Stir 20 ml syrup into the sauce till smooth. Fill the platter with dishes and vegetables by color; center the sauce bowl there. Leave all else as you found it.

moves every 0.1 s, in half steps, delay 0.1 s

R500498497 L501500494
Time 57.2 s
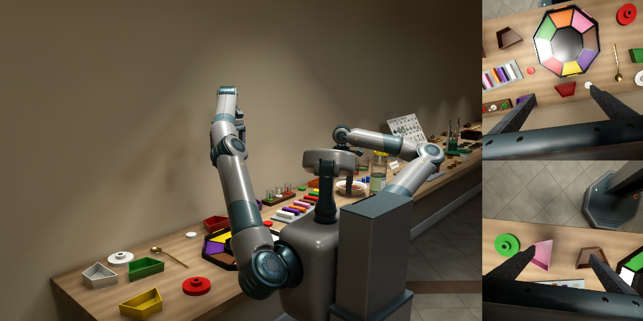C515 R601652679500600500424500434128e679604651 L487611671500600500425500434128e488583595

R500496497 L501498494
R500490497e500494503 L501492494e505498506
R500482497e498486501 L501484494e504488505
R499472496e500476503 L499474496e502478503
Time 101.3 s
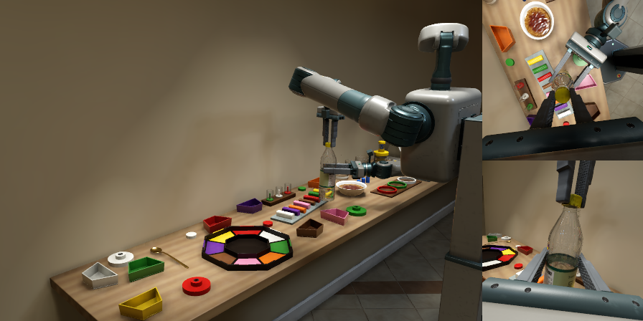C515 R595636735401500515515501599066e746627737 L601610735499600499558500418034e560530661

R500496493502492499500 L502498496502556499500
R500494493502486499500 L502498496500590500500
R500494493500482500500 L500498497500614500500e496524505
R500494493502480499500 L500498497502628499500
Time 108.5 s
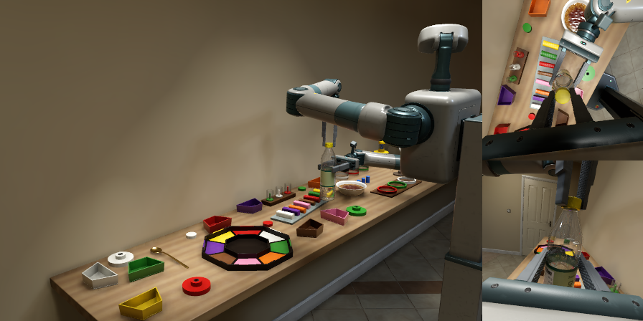C515 R597636730425501433433501575066e725633740 L601610735500600499597500474034e557549662

hold
hold
hold
hold
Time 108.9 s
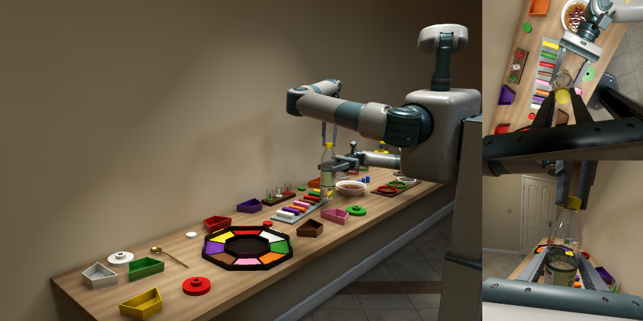C515 R597636730426501433433501574066e725633740 L601610735500600499597500474034e557549662

hold
L502498496500498500521
hold
hold
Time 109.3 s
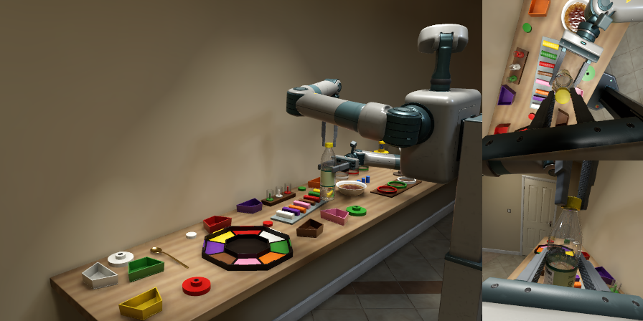C515 R597635730427501432432501574066e725633741 L601610735500600499597500475055e557549663

R500496497500502500500 L499498496
L499492496
R502496496 L501472494
L497448490502500499540
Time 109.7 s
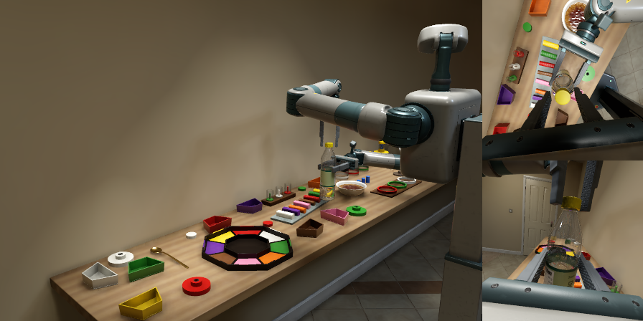C515 R597635730426501432432501574066e725633740 L601610735500600499597500475055e557548663

R500496497498502501500 L482430469
R504494499 L460428440500494500500e455458454
R520492503501506502500 L434448405500472500500e424470425
R542490509501510502500 L414472379500444500500e404482399
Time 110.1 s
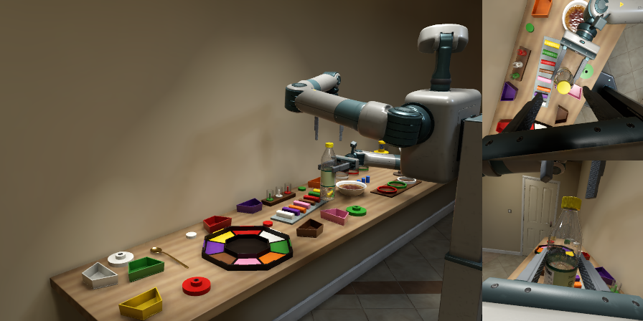C515 R598636730426501433433501574066e726632740 L597599729500600500597500477095e550542656

R574488519500518500500 L405490364500418500500e397492380
R603486528500522500500 L403498360500404500500
R622484536500526500500 L406498361500396500500
R630484540500526500500 L406498361497394500500
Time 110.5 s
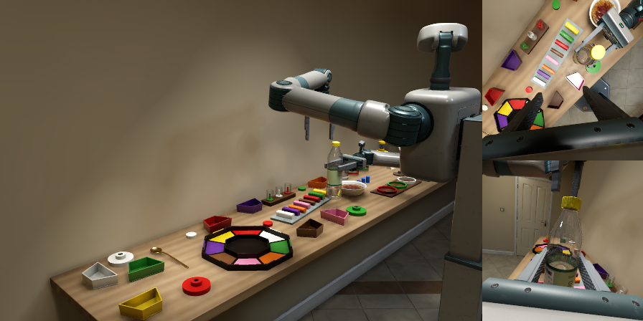C515 R610634734419501442442500581066e745628736 L581597708500600501598500522095e533541634

R633484540498526501500 L403500360497392500500e428496351
R630484540498526501500 L400500357497392500500
R632484539500528503500 L400500357497392500500
R630484540501528502500 L400498357499394498500
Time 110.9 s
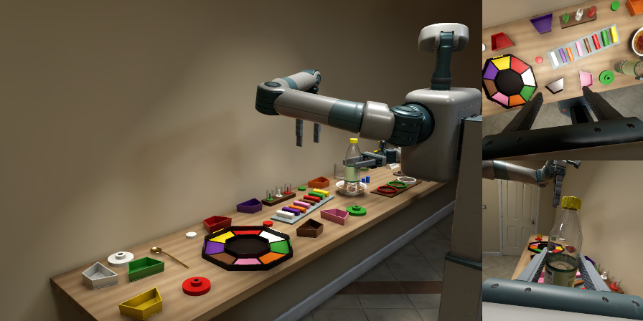C515 R633633742410502455455501590066e769619728 L565597685500600500566500575095e522540608

R629484538500528503500 L402500359500394500500
R619488536500524503500 L403500360498396501500e480504337
R599504528500520503500 L406500365498398501500e492506346
R574520522500514503500 L412498376497406500500e500506357
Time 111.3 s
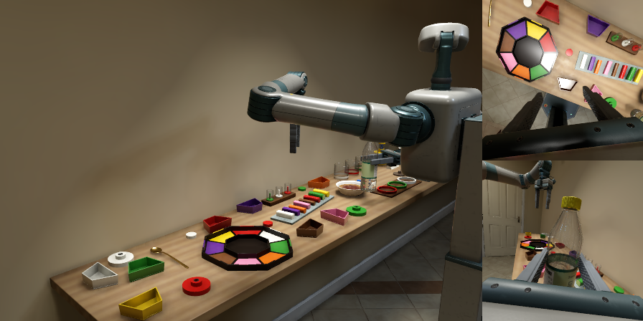C515 R654631749405502470470500595066e785612716 L548597662500600501511499599095e517541580

R542542513498510501500 L430500400499424498500e506508388
R522554506 L448500427497444500500
R508562501 L470500457498468501500
R503564500
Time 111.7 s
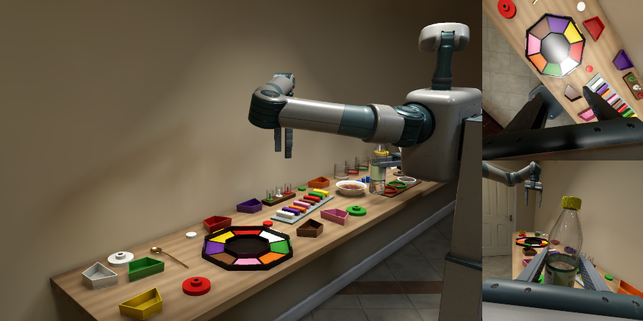C515 R661637751403501475475500597066e786614712 L538597647501600500471500596095e518542565

R502560499
R500548497
R502528496
hold
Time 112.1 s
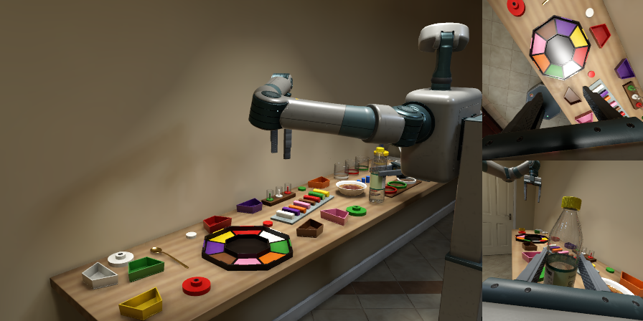C515 R661648752403501476476501597066e782621709 L536597645500600500465500594095e518542563

hold
hold
hold
hold
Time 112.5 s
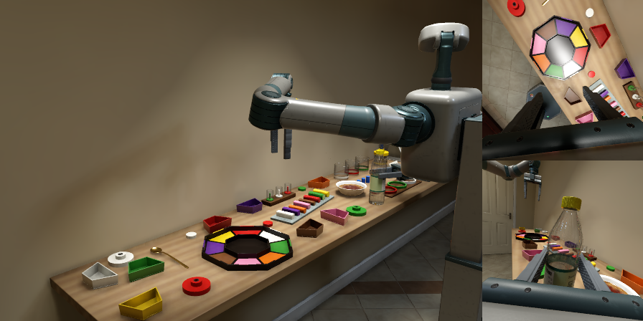C515 R661649751403501476476500597066e782621709 L536597645500600500465500594095e518542563

hold
L500498497
L502498499
hold
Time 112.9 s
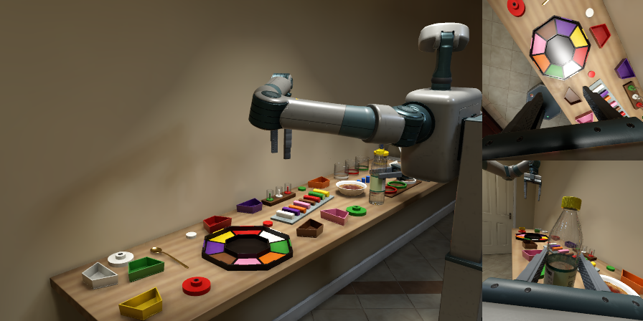C515 R661649751403501476476500597066e782621709 L536597645500600500465500594095e518542563

hold
L500498497
hold
hold
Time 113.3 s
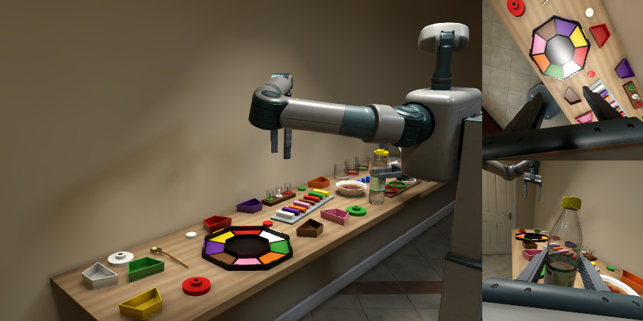C515 R661649751403501476476500597066e782621709 L536597646500600500465500594095e518542563

R500498497500500500540 L482512486501506504460
R503498498500500500540 L460528473500514510460
R522498503500500500522 L426554455499526518460
R546494508 L401570442498536527472
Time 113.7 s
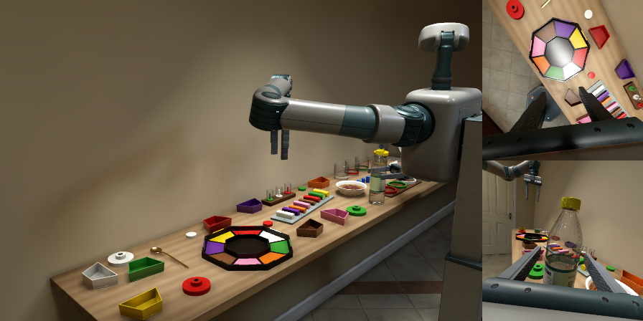C515 R661649751403501476476500597106e782621709 L533599644498600500468499595062e518544561

R578490517 L384584432497542530500
R597486522 L376588428497544532500e520542410
R594486522 L372590426498546534500
R576488521502500499485 L372590426498546537500
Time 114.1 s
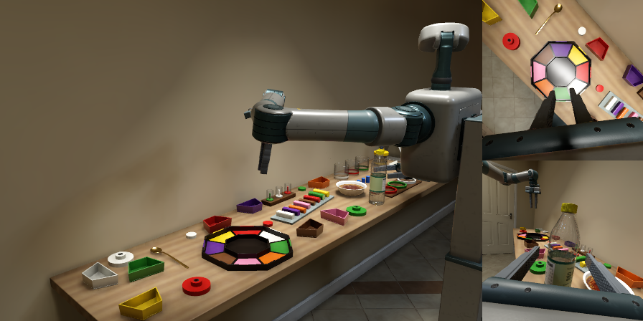C515 R672648754403501476476500597109e786618707 L515612634483599501489497599034e520551549

R548500534504500489500 L372590429499546536500
R526512555506498475500 L372590429502546536500
R507530592512498453500e493414598 L371590432508546534500
R496540618516500438500e480384630 L376586435511546532500
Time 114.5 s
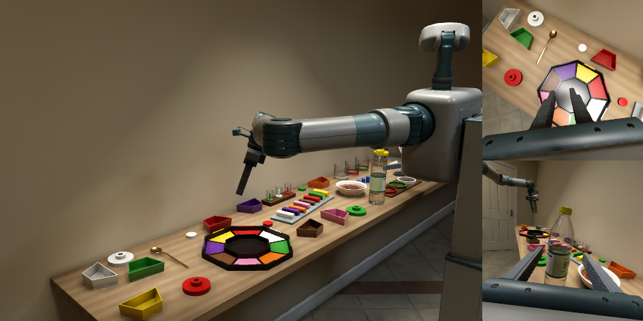C515 R682649761404510475475500597094e789608713 L491630621463593509520499598034e528559529

R486536611518500437500e472382626 L399570446510538527500
R479528586515502446500e468398604 L423552458508530521500
R474520562512500453500e466418581 L443538468508522517500
R474516552512502459500e462442569 L451532472508520514500
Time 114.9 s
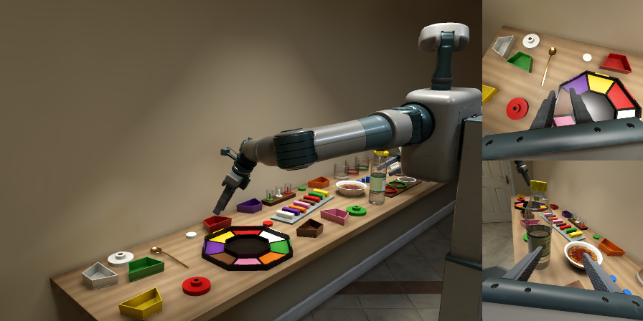C515 R680654777411540477475500597094e785594729 L476641614454586521539498592034e533562521

R473514550512502459500e459458558 L452532473508518514500
R468514541512502459500e458472551 L454532475508518511500
R462510533512500459500e455484546 L455532474507516512500
R459508526512500459500 L456532475507516512500
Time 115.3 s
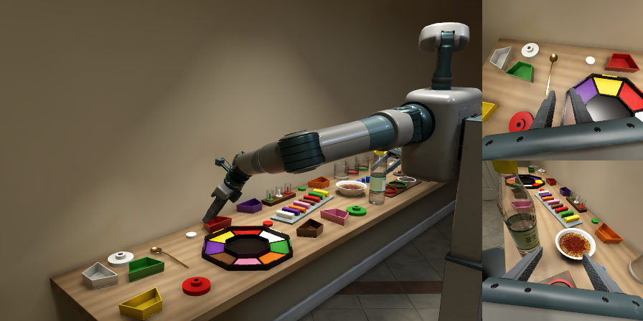C515 R674658786426564480475501597094e777586741 L467647609451581531550498586034e536563516

R458506524512500459500 L458530477507516512500
R457506522512500459500 L458530477506518511500
R450506523512500459500 L456534475506518511500
R434504519514502455500 L454546475507518512500
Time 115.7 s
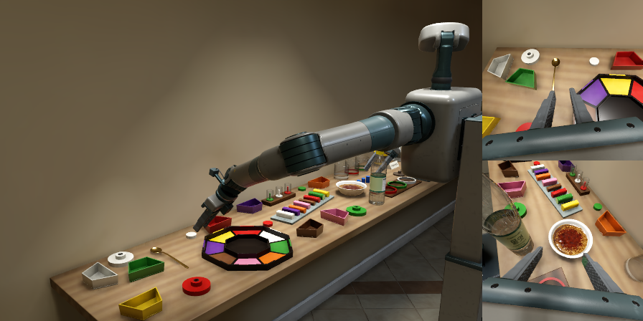C515 R667659791443581484475501597094e767589748 L459653605449577539559498581034e537564516

R420502517514502452500 L452558473508520514500
R409498516516502448500 L456564475507518512500
R398496517517500442500 L467562480
R393494518517500440500 L483554488
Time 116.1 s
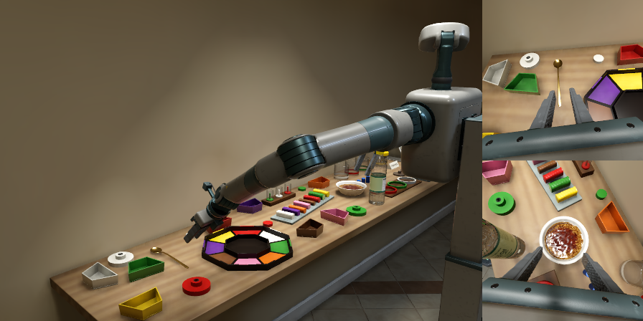C515 R653660793468594491475501597094e744599757 L451663601449572547567499574034e534567519

R405492516516500445500 L495536494
R428490511513500458500
R459492506508500474500 L502502499
hold
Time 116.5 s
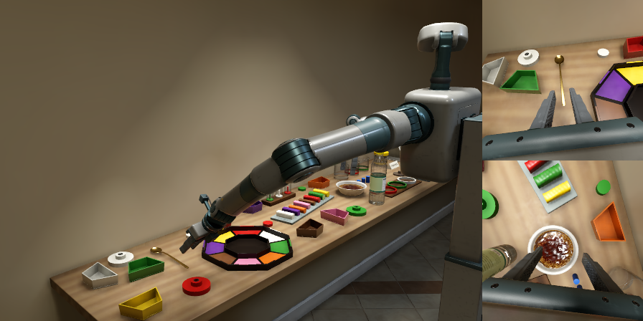C515 R638660796497600499475501597094e716600762 L449669600449571548568500573034e534569521

R500498500502500496500
hold
R502500499
hold
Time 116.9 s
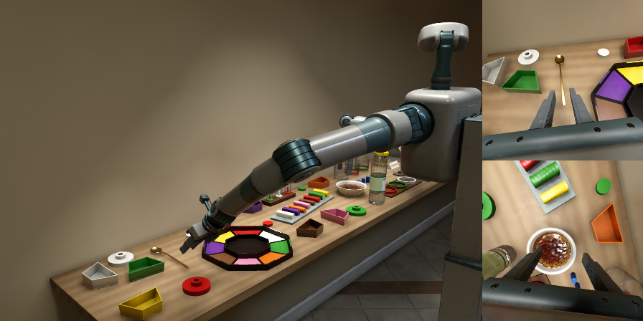C515 R637659796500600500475500597094e714600762 L450669600448571548568500573034e534569521

L503498500
hold
R504500502
R505500504
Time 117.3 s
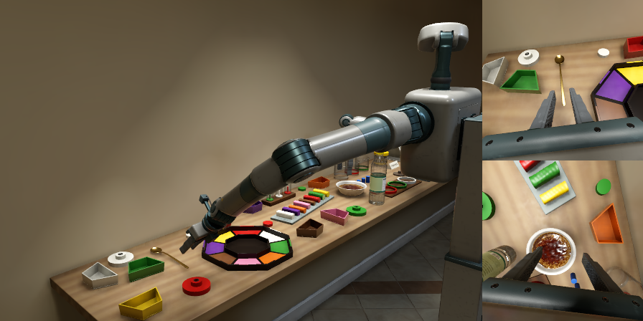C515 R636659796500600500475500597094e714600762 L449669600448571548568500573034e534569521

hold
hold
hold
L492510509
